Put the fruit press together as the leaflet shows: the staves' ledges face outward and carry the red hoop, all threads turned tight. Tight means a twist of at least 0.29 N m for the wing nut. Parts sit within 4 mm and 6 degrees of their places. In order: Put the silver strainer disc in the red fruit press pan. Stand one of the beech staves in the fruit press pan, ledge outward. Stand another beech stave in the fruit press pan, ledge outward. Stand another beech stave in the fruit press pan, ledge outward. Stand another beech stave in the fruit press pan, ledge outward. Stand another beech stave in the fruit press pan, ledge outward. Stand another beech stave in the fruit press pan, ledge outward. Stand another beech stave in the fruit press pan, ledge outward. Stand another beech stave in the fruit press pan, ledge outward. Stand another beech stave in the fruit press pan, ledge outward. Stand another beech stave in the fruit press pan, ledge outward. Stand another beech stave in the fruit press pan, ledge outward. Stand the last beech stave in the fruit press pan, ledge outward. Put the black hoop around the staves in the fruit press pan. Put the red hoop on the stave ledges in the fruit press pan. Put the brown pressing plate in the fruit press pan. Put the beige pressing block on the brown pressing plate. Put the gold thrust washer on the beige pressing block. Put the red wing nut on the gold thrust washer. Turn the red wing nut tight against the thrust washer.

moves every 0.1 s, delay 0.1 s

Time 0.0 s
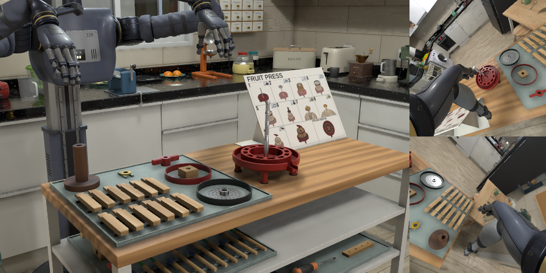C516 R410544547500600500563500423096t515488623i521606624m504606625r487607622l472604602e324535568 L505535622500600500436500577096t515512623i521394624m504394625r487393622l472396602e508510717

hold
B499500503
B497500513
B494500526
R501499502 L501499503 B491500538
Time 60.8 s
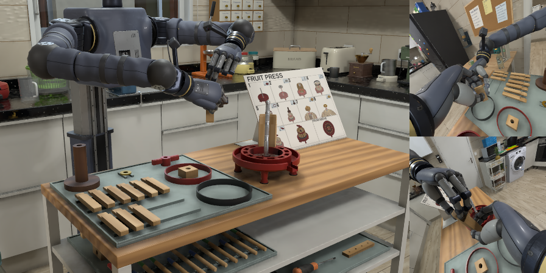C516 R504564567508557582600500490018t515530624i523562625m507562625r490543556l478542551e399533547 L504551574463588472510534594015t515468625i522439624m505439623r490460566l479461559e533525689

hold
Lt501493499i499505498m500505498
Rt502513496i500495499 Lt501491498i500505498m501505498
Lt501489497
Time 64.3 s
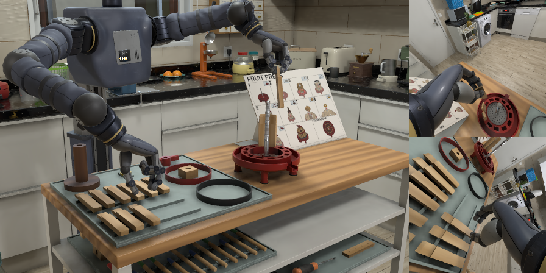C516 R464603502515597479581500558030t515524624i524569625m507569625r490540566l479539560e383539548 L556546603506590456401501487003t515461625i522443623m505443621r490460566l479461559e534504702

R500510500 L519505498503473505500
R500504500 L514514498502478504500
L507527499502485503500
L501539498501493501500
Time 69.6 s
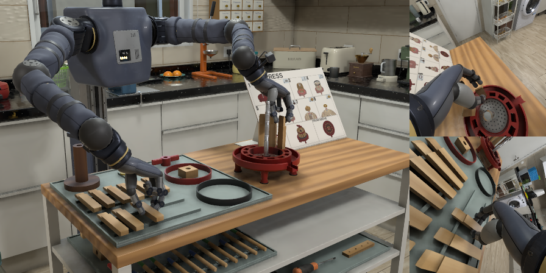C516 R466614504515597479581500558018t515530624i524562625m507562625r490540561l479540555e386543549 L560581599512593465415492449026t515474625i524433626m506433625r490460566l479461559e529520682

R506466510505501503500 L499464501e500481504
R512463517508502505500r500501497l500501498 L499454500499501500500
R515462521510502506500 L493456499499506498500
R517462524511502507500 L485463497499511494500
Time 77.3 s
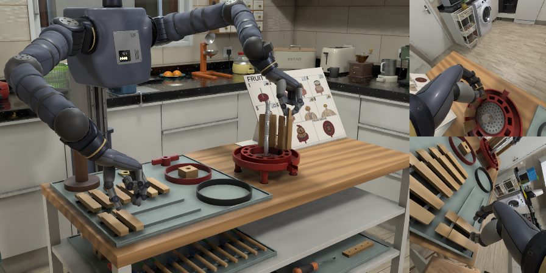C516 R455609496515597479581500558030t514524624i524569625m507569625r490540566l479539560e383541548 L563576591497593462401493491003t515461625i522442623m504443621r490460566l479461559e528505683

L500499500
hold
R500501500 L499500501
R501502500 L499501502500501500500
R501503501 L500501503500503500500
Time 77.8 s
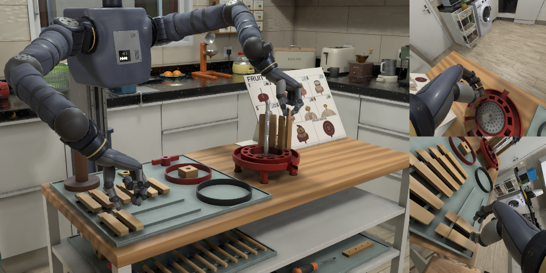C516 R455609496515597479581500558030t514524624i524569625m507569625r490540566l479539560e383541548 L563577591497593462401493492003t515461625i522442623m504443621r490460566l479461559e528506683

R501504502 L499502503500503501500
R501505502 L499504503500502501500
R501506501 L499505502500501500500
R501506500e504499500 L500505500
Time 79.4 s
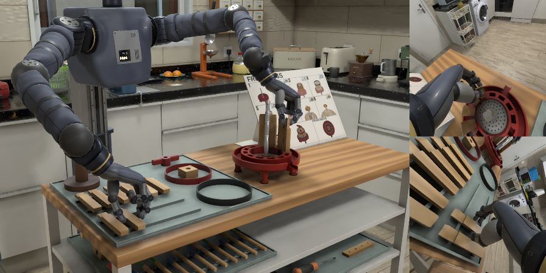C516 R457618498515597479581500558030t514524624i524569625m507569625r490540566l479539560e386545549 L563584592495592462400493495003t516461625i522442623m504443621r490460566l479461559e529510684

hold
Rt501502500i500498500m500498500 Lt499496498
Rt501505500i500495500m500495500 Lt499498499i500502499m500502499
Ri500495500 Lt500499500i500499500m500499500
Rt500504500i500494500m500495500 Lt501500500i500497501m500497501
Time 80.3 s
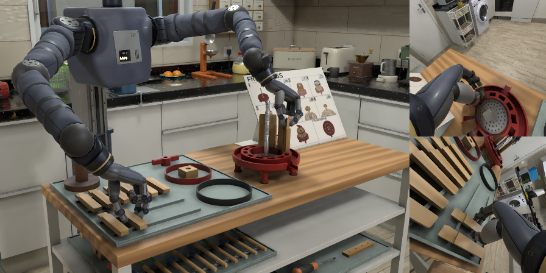C516 R457618498515597479581500558020t515527625i524562626m507562626r490540566l479539560e387545549 L563585592495593463400493495011t515465625i522438623m504439622r490460566l479461559e529510684

Rt501515496i499494498m499496498r500500497l501500497 Lt500508500i501496502m502495503
Rt501515496i499493498m499494498 Li501500501m502499502
Rm500494498r500500497
R500496501i499492498r500500497l501500497 L500497500i501500500
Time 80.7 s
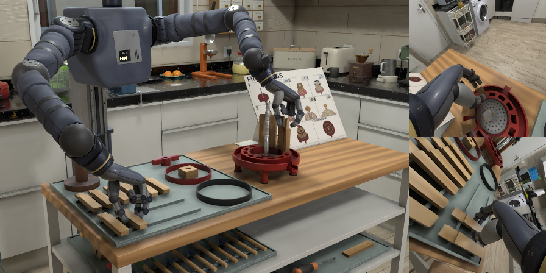C516 R457618498515597479581500558018t515530624i524562625m506563625r490540563l479539557e387545549 L563585592495593463400493495027t516474625i523433625m506433625r490460566l479461559e529510684

R500491501 L500493500
R501482502501500501500r500500497 L500484501
R503471504502501501500r500501497l500500498 L500475501e498484503
R509462511505501503500 L500465500
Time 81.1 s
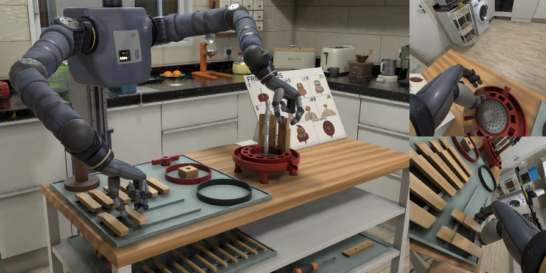C516 R457614498515597480581500558018t515530624i524562625m506563625r490540560l479539555e385543549 L563582592495593463400493495026t516474625i524433625m506433625r490460566l479461559e529509685

R514456519509502505500 L499458500
R518453524511503506500r500501498l500501498e507478495 L494456500500503498500
R520452526512503507500 L486460499500506495500
R522454529512503507500 L474467497499511490500e494474509
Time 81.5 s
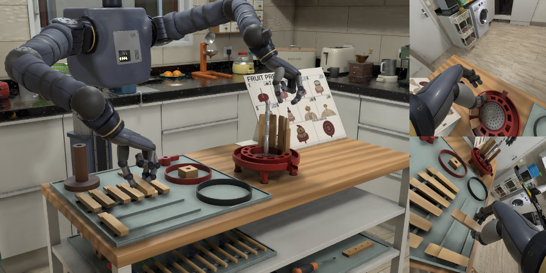C516 R462596506508599490583499556018t515530624i524562625m506563625r490541558l479540553e385535547 L562565592495593463400494497026t516474625i524433625m506433625r490460566l479461559e528499688

R523458531512503507500r499501499l500501499 L462474495499516486500e493474509
R526464535512503507500 L454479494499519483500e492476507
R529470539513503507500 L452481493498520482500e491479505
R531474542513503507500 L452482493498521482500e491482503
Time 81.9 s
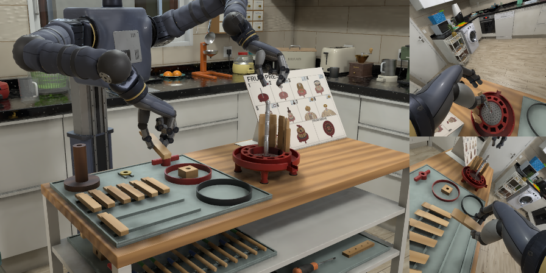C516 R472577520498600508586498552018t515530624i524562625m506563625r490542556l478541551e391528546 L547552590506592461403514519026t516474625i524433625m506433625r490460566l479461559e525489691

R532476543512503508500 L452482494499521483500e491484501
R532476543512503507500 L452482494499520483500e491485499
R531476543513503507500 L452482494498520482500e491486498
R531476542513503507500 L452482494498521482500e490486497
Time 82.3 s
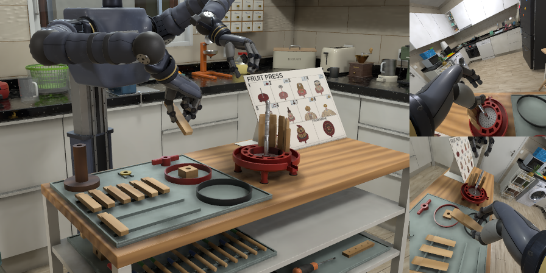C516 R486566539487595527588498547018t515530624i524562625m506563625r490542556l478541551e402524547 L526544587517588455420539546026t516474625i524433625m506433625r490460566l479461559e521481691

R531476542512503507500 L452482494498521482500e489487497
R529477541511503506500 L455484494499520483500e495496496
R527479538511502506500 L460487494499518485500e500503496
R520484527508502504500 L473495492499513489500
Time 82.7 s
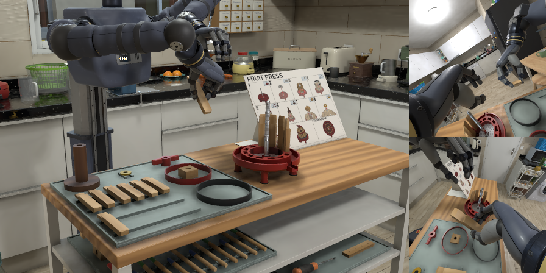C516 R499556558479587545590499543018t515530624i524562625m506563625r490542556l478541551e415522550 L506536584525581446452558565026t516474625i524433625m506433625r490460566l479461559e517476690

R512491516505501503500 L487505489499508494500e504512490
R505496506 L497511487499504497500e510522490
L502515487e510523490
L505513490
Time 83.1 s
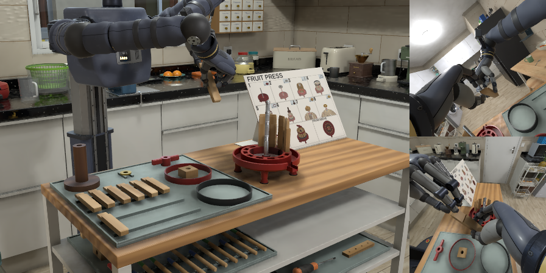C516 R505551567476582552591500542018t515530624i524562625m506563625r490542556l478541551e421521553 L498537580527577442468564570026t516474625i524433625m506433625r490460566l479461559e519481686

L504509494
R499500501 L501504497
L500501500
hold
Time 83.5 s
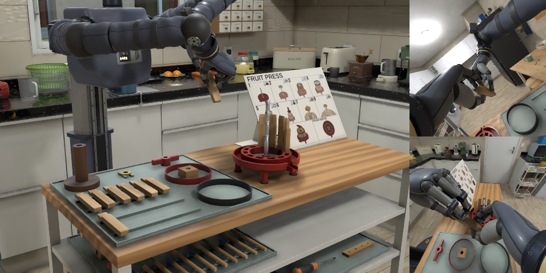C516 R505551566476582552591500542018t515530624i524562625m506563625r490542556l478541551e421521553 L500541577527577441468564570026t516474625i524433625m506433625r490460566l479461559e520486683

hold
Lt500497500i498503500m499502500
L500500500t499494500i498505499m499506498
Rt503513496r500501499l500501500 Lt499494500i498506498
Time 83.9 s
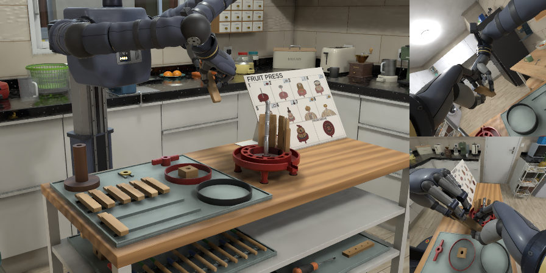C516 R505551566476582552591500542018t515530624i524562625m506563625r490542556l478541551e421521553 L500541577527577441468564570024t516473625i523434625m506434625r490460566l479461559e520486683

Lt500493500i499506498m499506497
Lt501493499i499506498m499506497
Lt501492499i500505499m499506497
Lt501492499i500505499m500505498
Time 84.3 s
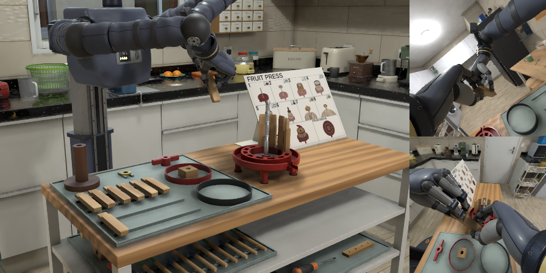C516 R505551566476582552591500542018t516530624i524562626m506563625r490543556l478542551e421521553 L500541577527577441468564570008t515465624i521442623m504442621r490460566l479461559e520486683

Lt501493499i500505499m500505498
Lt501492499i499506498m500505498
Lt500490497
Lt500488497
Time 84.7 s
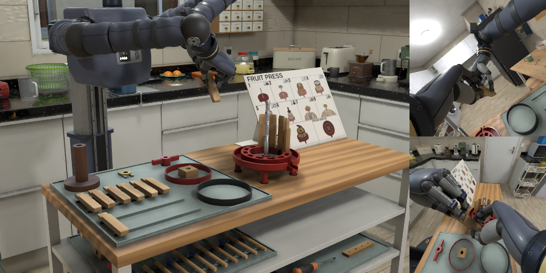C516 R505551566476582552591500542018t516530624i524562626m506563625r490543556l478542551e421521553 L500541577527577441468564570004t516463625i521444623m504445621r490460566l479461559e520486683

Lt500487496
Rt501510498i499494498m500495498 Lt500487496
R500499501t500503499i499498499m500498499 L500499500t499486495
R500498501t500499500i500501500m500501500 L500498500
R500497500t500498500i500502500m500502500 L500497500
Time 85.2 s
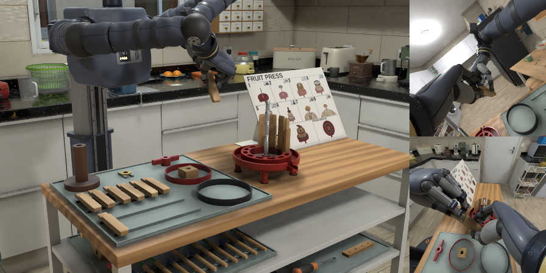C516 R505550566476582552591500542019t515528624i524562625m507563625r490543556l478542551e421521553 L500541577527577441468564570003t515462625i521443623m504444621r490460566l479461559e520486683

R500497500t500497500i500504500m500504500
R500497499t500496500i500504500m500505500
R501496498i500506500r500498504l501498503 L500499500
R502491493t500499500i500504500m500503500r500499504l500499503
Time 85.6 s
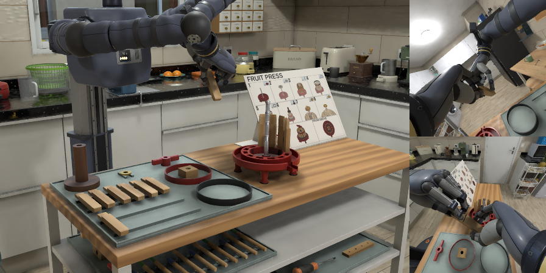C516 R505549566476582552591500542027t515525624i524566626m507567625r490543556l478542551e421520553 L500540577527577441468564570003t515462625i521443623m504444621r490460566l479461559e520486683

R502488487499500499500r500498507l500499504 L501499501
R496494479496499498500l500499502 L505500501501499501500
R487503473494499497500r500500504l501498504 L510501500502498502500
R476515467491498495500r500500502l501499504e477501490 L524502499504495504500e501497506
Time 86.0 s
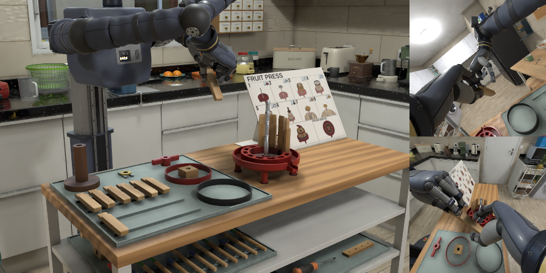C516 R504546559477584549591500542030t515525624i524570626m507569625r490540563l478540555e424518554 L501540577526577442467563570003t515462625i521443623m504444621r490460566l479461559e520486684

R468524463489497493500t500499500r500500502e467504487 L537503499506492506500e501495508
R466527461488497492500r500500502 L546502499508491508500e502495509
R466528462487497493500r500500502 L552503499509490509500e501496506
R467528463487497493500 L555503500509489509500
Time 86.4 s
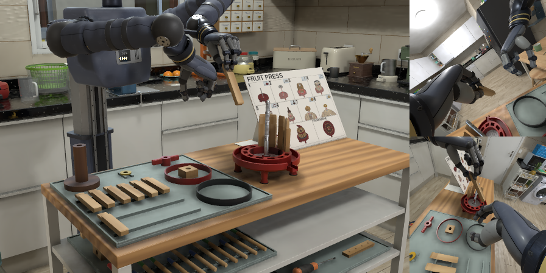C516 R491557542485593533589498546031t515524624i524570626m507569625r490541565l479539559e411520549 L518542576524585454453552571003t515462625i521443623m504444621r490460566l479461559e521484687

R467529463488497493500 L555503500508489509500e504508500
R467528462488497493500 L554503500508488509500e506513497
R466528462488497493500 L552504500509487509500e506519492
R466528462488497493500 L549504502511484511500e502519485
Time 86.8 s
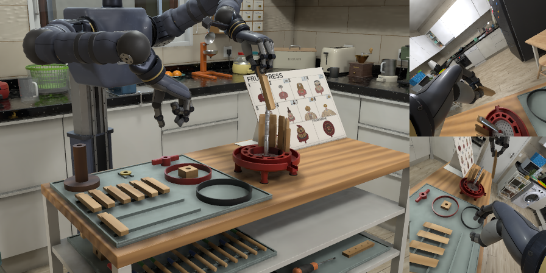C516 R477570525494599515586498550031t515524624i524570626m507569625r490541566l479539559e397525546 L542544577519593469434535567003t515462625i521443623m504444621r490460566l479461559e523487687

R466529462487497493500 L545506505511482512500e497516479
R466529462487497493500 L540506507510481512500
R466529462488497493500 L533511507510482511500
R466529462488497492500 L520522506507487508500
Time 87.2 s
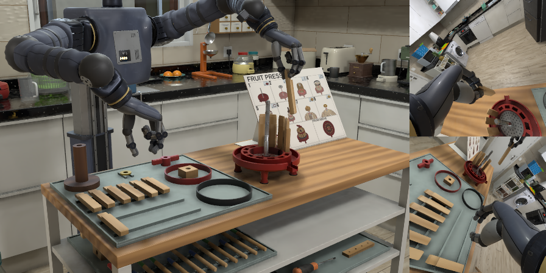C516 R462583508505600496584498555031t515524624i524570626m507569625r490541566l479539559e385529546 L561547580506599489414511550003t515462625i521443623m504444621r490460566l479461559e522495679

R468529464488497493500 L509533504503493504500
R473529471490498495500 L502540504501497502500
R480528479492498496500 L498542504e504514499
R489529488495499497500 L496539503501500501500
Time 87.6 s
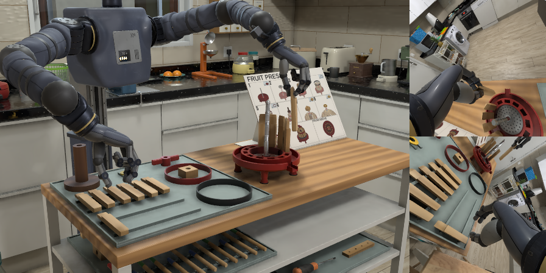C516 R449595493514597481581500558031t515524624i524570626m507569625r490541566l479539559e380535547 L564562581500600494409503542003t515462625i521443623m504444621r490460566l479461559e522504673

R496529496e507509500 L495534502502500504500
R499525499 L496526501503500506500
R500518500 L497517501503500506500
R501511501 L499508502
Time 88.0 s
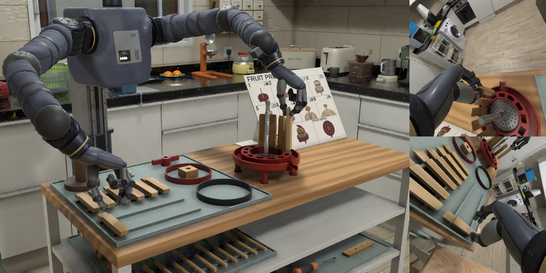C516 R447607490516596478581500558031t515524624i524570626m507569625r490541566l479539559e382539548 L562576582494600498409495542003t515462625i521443623m504444621r490460566l479461559e522510672

R501504501 L499502501500500501500
L499500501500500501500
hold
hold
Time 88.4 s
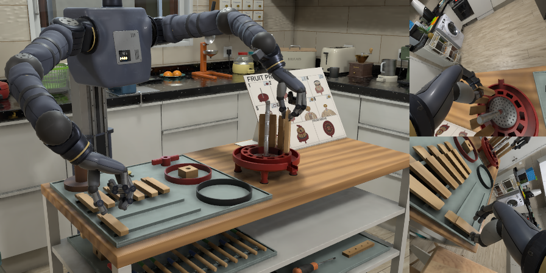C516 R448609491516596478581500558031t515524624i524570626m507569625r490541566l479539559e383541548 L561577583491600499410493542003t515462625i521443623m504444621r490460566l479461559e522512671

hold
R500500500 L500500500
R500501500 L500501501501501500500
R500503501 L501502502501503500500
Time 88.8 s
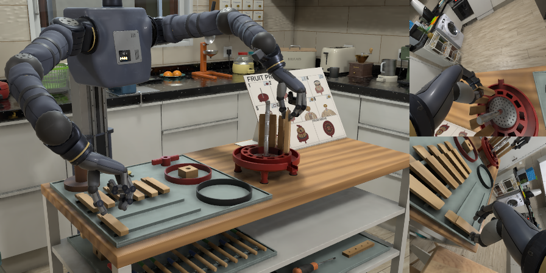C516 R448609490516596478581500558031t515524624i524570626m507569625r490541566l479539559e383541548 L561577582491600499410493542003t515462625i521443623m504444621r490460566l479461559e522512671

R500505501 L502503502502504500500
R501505501 L502504502
R501505501 L500504501
R501505501 L500504501
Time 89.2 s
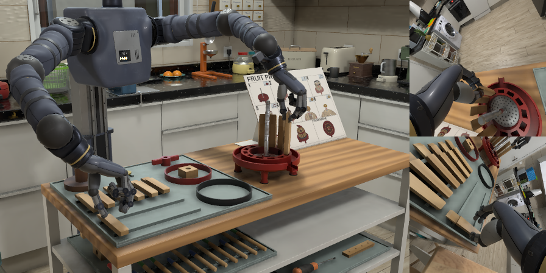C516 R448611491516596478581500558031t515524624i524570626m507569625r490541566l479539559e384542548 L562579583491600501411491546003t515462625i521443623m504444621r490460566l479461559e522513671

R501505501 L500504501
R501506501 L500505501
R500506501 L500506501
R500506501 L500506500500501500500
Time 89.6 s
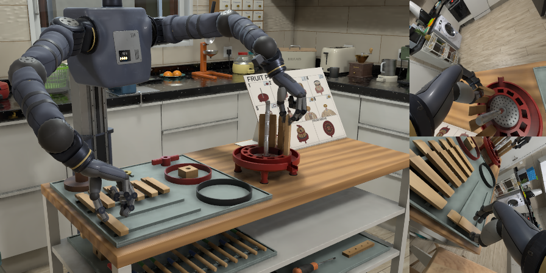C516 R448614491516596478581500558031t515524624i524570626m507569625r490541566l479539559e385543549 L562581583491600501411492546003t515462625i521443623m504444621r490460566l479461559e522514671

R499505500 L500505500
R500505500 L500505500
R501505501 L500505500
R502504502 L500505500
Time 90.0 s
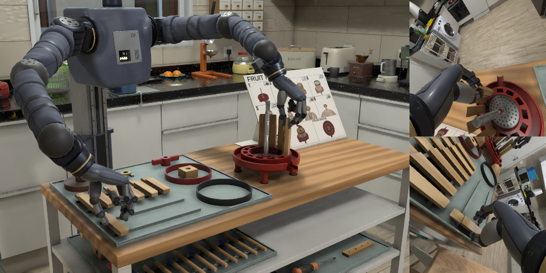C516 R448616491516596478581500558031t515524624i524570626m507569625r490541566l479539559e386544549 L562583583491600501412491546003t515462625i521443623m504444621r490460566l479461559e522516671

R502504502 L500506500
R502503502 L499505501
R501502501 L499504501
L500504501
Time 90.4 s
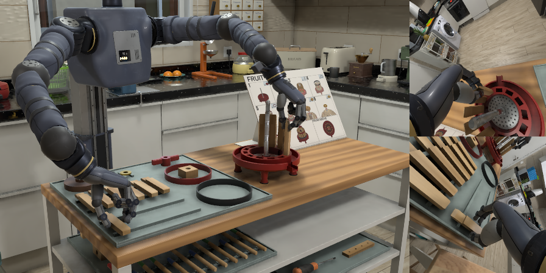C516 R449618492516596478581500558031t515524624i524570626m507569625r490541566l479539559e387545549 L562585583491600501412492546003t515462625i521443623m504444621r490460566l479461559e522517671

hold
hold
Rt500503500i500495500m500496500 Lt499496499i500504499m500503499
Rt500504500m500495500 Lt500499500i500501500m500501500
Ri500494500m500495500 Lt500501500i500499500m500499500
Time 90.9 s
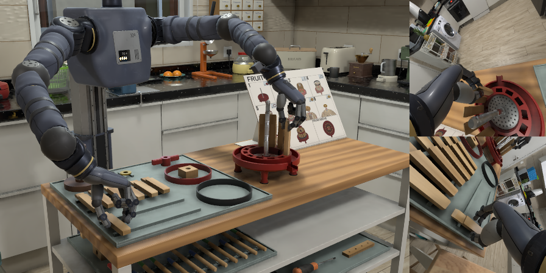C516 R449618492516596478581500558030t515524624i524569626m507569625r490541566l479539559e387546549 L562585583491600501412492546003t515462625i521443623m504444621r490460566l479461559e522517671

Rt500503500i500494500m500495500 Lt500501499i500497500m500497500
Rt500503500i500494500m500495500 Lt500502499i500496500m500496500
Rt500501500i500494500m500495500 L500499500t500503500i500495501m500495501
Rt500503499i499498499m500499499 Lt500510500i501491502m501492503
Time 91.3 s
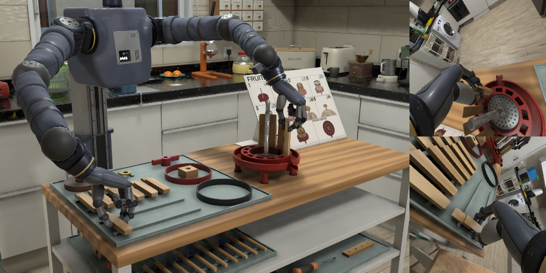C516 R449618492516596478581500558020t515527624i524562626m507563626r490541566l479539559e387546549 L562586584491600501412492546008t515464625i521441623m504442621r490460566l479461559e522518671

Rt501509498i499497498m499498498r500500498l500500499 Li502493502
Rt501515496i499495498m499496498r500500497l501500497 L500500500i502496501m502496503
Rt501515496i499494498m499495498 Lm502498502
R500499500i499492498m500494498r500500497
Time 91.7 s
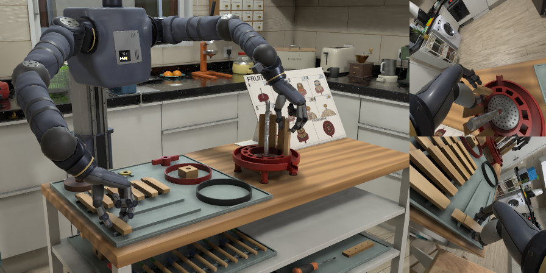C516 R449618492516596478581500558018t515528624i524561625m506562625r490541565l478539558e387545549 L562586583491600501412492546025t514473625i523433625m505434624r490460566l479461559e522518670

R500495501m500493497r500500497l501500498 L500496501
R501489501l500500498 L500490500
R502478502502501501500r500500497l500500498 L500481500e499487501
R506469505505503502500l500500498 L500472501
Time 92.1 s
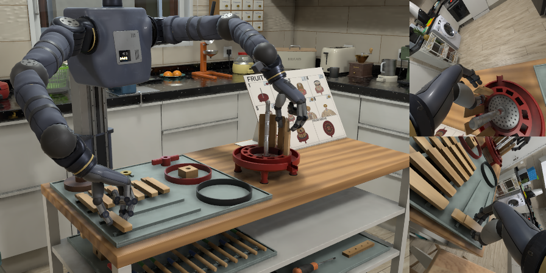C516 R449616492516596478581500558018t515529624i524561626m506562625r490540561l479539555e385544549 L562584583491600501412492546026t514474624i523433625m506433625r490460566l479461559e522517671

R512461510511506503500 L499459501
R519457516517509504500r500501497l500501498 L497452500500501500500
R524456519521511506500 L490454495498505499500
R527459521523512507500e525484498 L479461489496511497500e499476507
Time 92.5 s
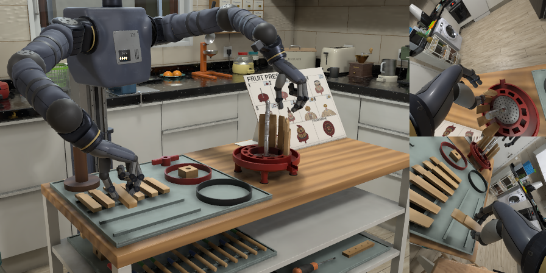C516 R454600496511599492586495551018t515529624i524561626m506562625r490540559l479540553e386538547 L561568583492600501412492547026t514474624i523433625m506433625r490460566l479461559e522508672

R530463524524512506500e526486499 L466471481494518496500e499479508
R532468527523512506500r500501499l500501499 L455481477493524495500e500486507
R534474530523512507500 L449485474492526495500e501493506
R536478532523512507500 L449485474491527495500e501497503
